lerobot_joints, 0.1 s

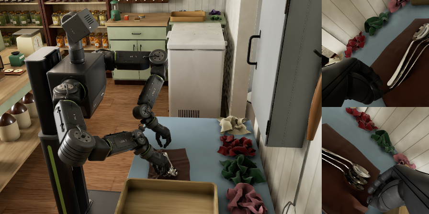R joints 82 67 -115 128 26 -54 80, 437 -228 807, 0 0 -100, 99 12 0, 3, tips 13 31 104, 20 46 105, 5 46 105, -9 33 55, -18 33 50. L joints 93 8 -125 115 42 -75 126, 424 -18 799, 0 0 -100, -100 -4 0, 4, tips 13 -31 104, 20 -47 105, 5 -47 105, -9 -34 56, -18 -33 50. Torso joints 678. Base. Camera 596 -1253 1675, -13 87 -47, 99 13 -3
{"right_j1.pos": 82.2, "right_j2.pos": 67.3, "right_j3.pos": -114.8, "right_j4.pos": 128.5, "right_j5.pos": 26.3, "right_j6.pos": -54.2, "right_j7.pos": 79.7, "right_grip.pos": 3, "right_thumb_x.pos": 12.7, "right_thumb_y.pos": 30.8, "right_thumb_z.pos": 103.8, "right_index_x.pos": 19.8, "right_index_y.pos": 45.9, "right_index_z.pos": 105.0, "right_middle_x.pos": 5.1, "right_middle_y.pos": 46.2, "right_middle_z.pos": 105.0, "right_ring_x.pos": -8.5, "right_ring_y.pos": 33.5, "right_ring_z.pos": 55.3, "right_little_x.pos": -17.7, "right_little_y.pos": 33.1, "right_little_z.pos": 49.7, "left_j1.pos": 93.5, "left_j2.pos": 8.0, "left_j3.pos": -125.3, "left_j4.pos": 114.7, "left_j5.pos": 41.9, "left_j6.pos": -75.4, "left_j7.pos": 126.3, "left_grip.pos": 4, "left_thumb_x.pos": 13.0, "left_thumb_y.pos": -30.5, "left_thumb_z.pos": 104.3, "left_index_x.pos": 19.9, "left_index_y.pos": -46.6, "left_index_z.pos": 105.3, "left_middle_x.pos": 5.3, "left_middle_y.pos": -46.8, "left_middle_z.pos": 105.1, "left_ring_x.pos": -8.5, "left_ring_y.pos": -34.1, "left_ring_z.pos": 55.9, "left_little_x.pos": -18.2, "left_little_y.pos": -32.7, "left_little_z.pos": 50.3, "t1.pos": 678.1, "forward.pos": 0.0, "left.pos": 0.0, "turn_left.pos": 0.0}

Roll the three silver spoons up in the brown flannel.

{"right_j1.pos": 80.7, "right_j2.pos": 67.6, "right_j3.pos": -117.1, "right_j4.pos": 128.9, "right_j5.pos": 21.9, "right_j6.pos": -53.5, "right_j7.pos": 82.6, "right_grip.pos": 0, "right_thumb_x.pos": 13.2, "right_thumb_y.pos": 34.5, "right_thumb_z.pos": 103.3, "right_index_x.pos": 19.3, "right_index_y.pos": 44.0, "right_index_z.pos": 104.5, "right_middle_x.pos": 5.1, "right_middle_y.pos": 43.7, "right_middle_z.pos": 104.0, "right_ring_x.pos": -8.6, "right_ring_y.pos": 33.5, "right_ring_z.pos": 55.2, "right_little_x.pos": -18.2, "right_little_y.pos": 33.1, "right_little_z.pos": 49.1, "left_j1.pos": 91.7, "left_j2.pos": 7.2, "left_j3.pos": -126.3, "left_j4.pos": 115.0, "left_j5.pos": 40.0, "left_j6.pos": -76.3, "left_j7.pos": 127.9, "left_grip.pos": 0, "left_thumb_x.pos": 13.5, "left_thumb_y.pos": -35.5, "left_thumb_z.pos": 102.3, "left_index_x.pos": 19.4, "left_index_y.pos": -43.5, "left_index_z.pos": 103.8, "left_middle_x.pos": 5.3, "left_middle_y.pos": -43.7, "left_middle_z.pos": 103.6, "left_ring_x.pos": -8.6, "left_ring_y.pos": -34.1, "left_ring_z.pos": 54.8, "left_little_x.pos": -18.0, "left_little_y.pos": -32.7, "left_little_z.pos": 49.3, "t1.pos": 676.9, "forward.pos": 0.0, "left.pos": 0.1, "turn_left.pos": 0.0}
